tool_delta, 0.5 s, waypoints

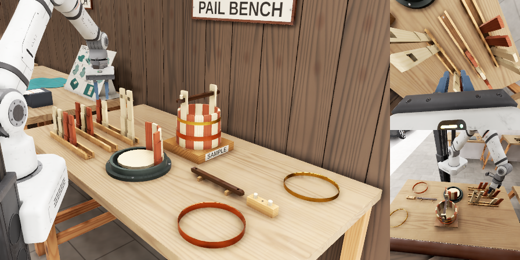R -381 368 1388, 1 100 0, -98 1 -22, 28. Base. Camera 547, 0 35 94, 100 -1 0

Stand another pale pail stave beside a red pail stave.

R419497522500499439500 B500500500
